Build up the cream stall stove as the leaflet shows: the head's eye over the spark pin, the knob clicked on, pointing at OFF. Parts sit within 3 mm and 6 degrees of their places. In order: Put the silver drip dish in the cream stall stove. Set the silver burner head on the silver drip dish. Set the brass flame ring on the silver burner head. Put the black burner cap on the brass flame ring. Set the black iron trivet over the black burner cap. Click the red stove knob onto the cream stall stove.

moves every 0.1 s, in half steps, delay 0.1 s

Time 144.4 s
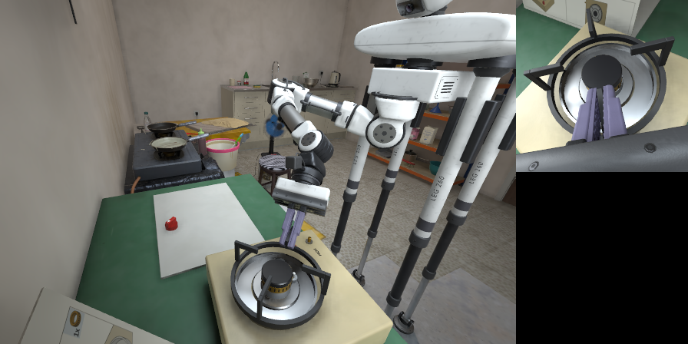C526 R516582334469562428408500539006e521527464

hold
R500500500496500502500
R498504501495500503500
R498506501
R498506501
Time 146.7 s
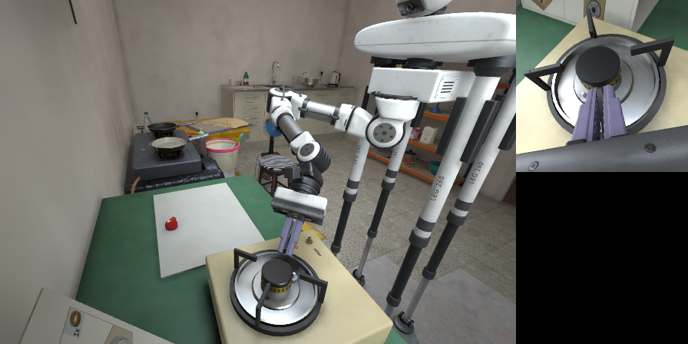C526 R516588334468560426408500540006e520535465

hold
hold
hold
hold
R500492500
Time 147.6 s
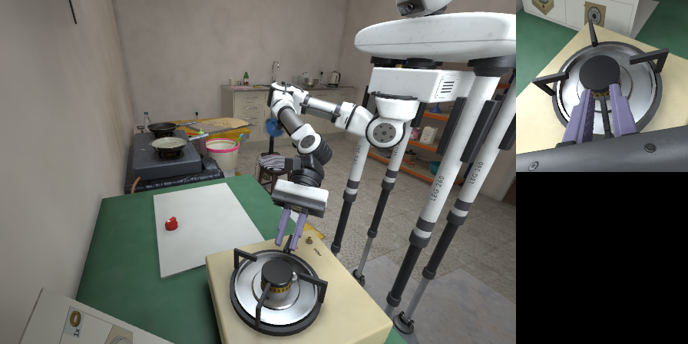C526 R514579336467560427409500541019e522527466

R427466551502512499500e536456544
R410480562502516499500e537472551
R405488564500516500500e535480547
R403494565500518500500e532482540
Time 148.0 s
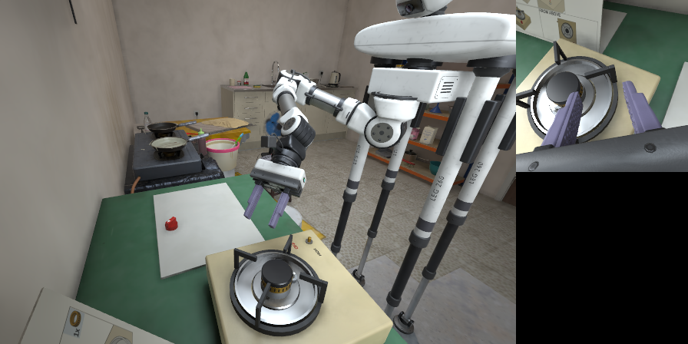C526 R495575349459561432414501551056e529520475

R404496567500518500500e526490534
R406498566500518500500e517520534
R404500567500518500500e513528529
R404506567502520499500e510516520
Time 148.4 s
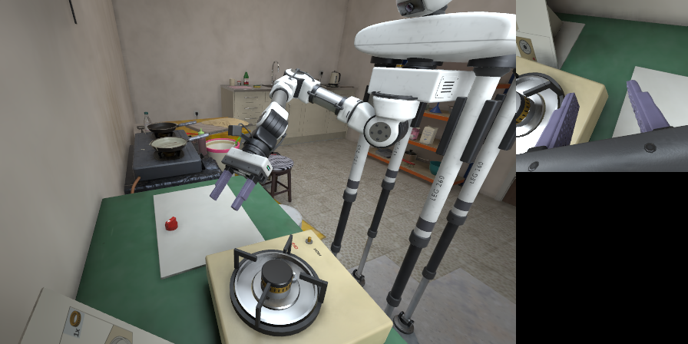C526 R474574363451561438422501562056e534522482

R404508567502520499500e508504512
R406516566500520500500e503514510
R407526563500518500500e498518505
R412540561500518500500e492528502
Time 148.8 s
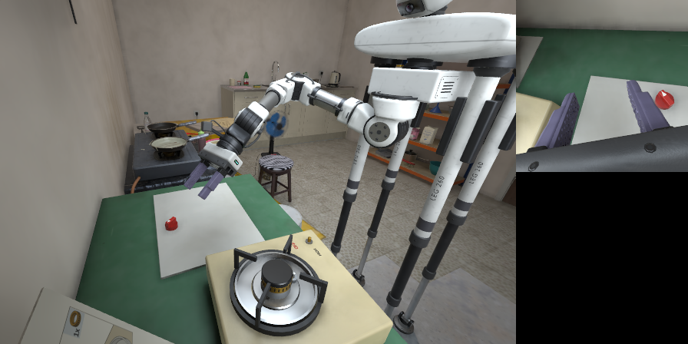C526 R454579377443561445431501573056e534524484

R418552555501518502500e488536499
R432568548501516502500e487552500
R446580539500516500500
R465578524500512500500
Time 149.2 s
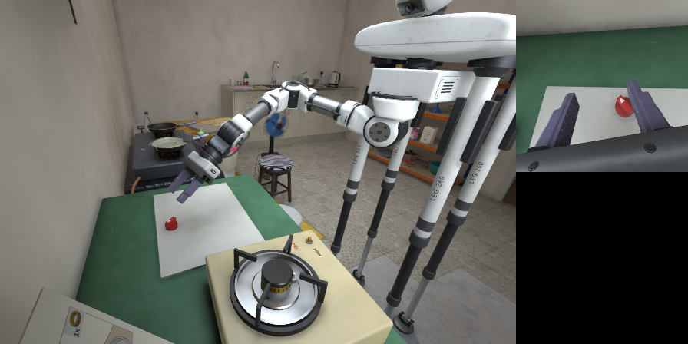C526 R441594386437562452440501580056e532534484

R483566511500508500500
R494546505500506500500
R498530501
R500514500501502502500
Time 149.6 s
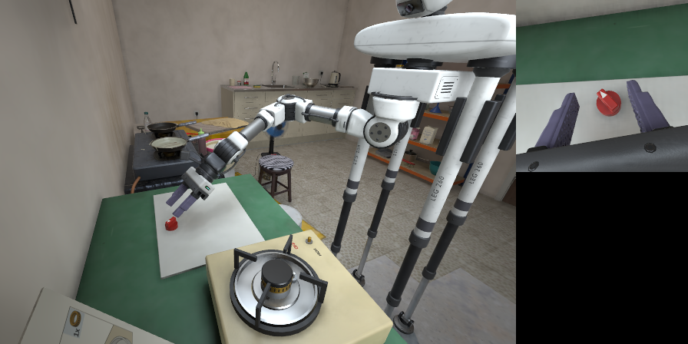C526 R440603387436562454443501582056e530544484

hold
hold
hold
R500500500
R496504497
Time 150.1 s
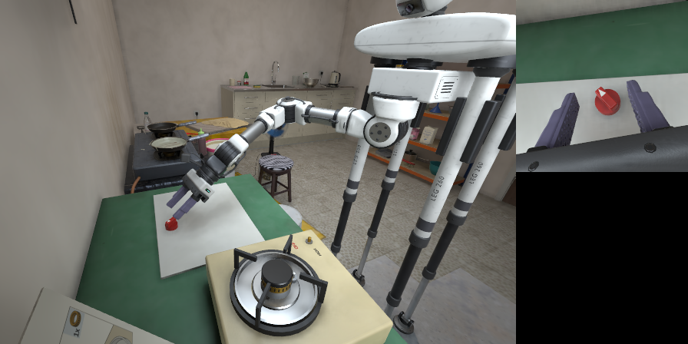C526 R440603387435561455443500582056e530545484

R491510496
R487520493
R485532492e486516485
R487538493
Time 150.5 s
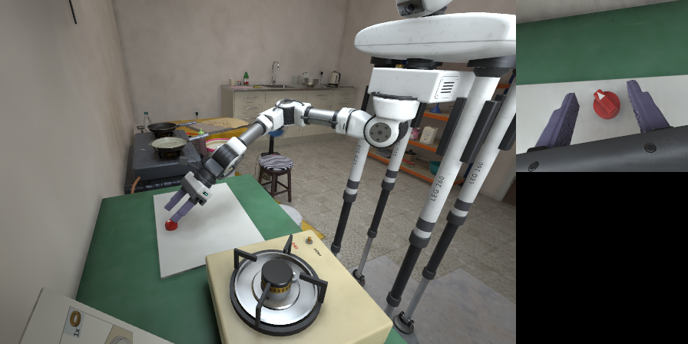C526 R437607386435561455443500582056e529548482

R494534496
R500526500
R500518500
R498512501
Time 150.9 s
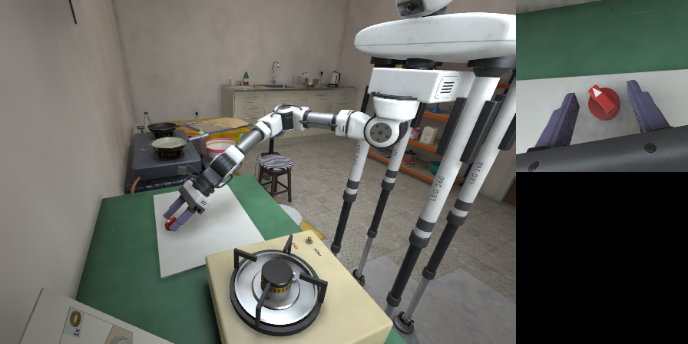C526 R436613385435561455443500582056e528552481

R500506500
hold
hold
R500500500500500500460
R500500500500500500460
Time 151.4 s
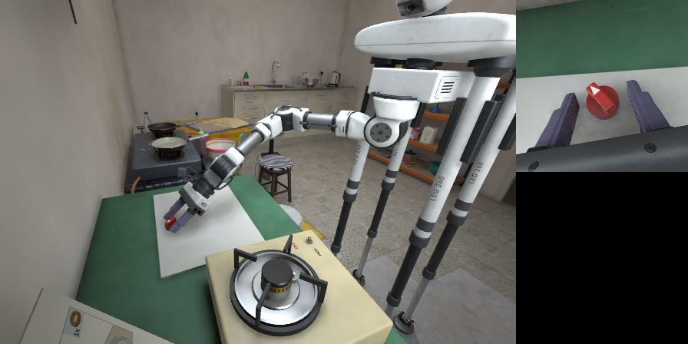C526 R436614386435561455443500582056e528553481

R500500500500500500460
R500500500500500500460
R500500500500500500462
hold
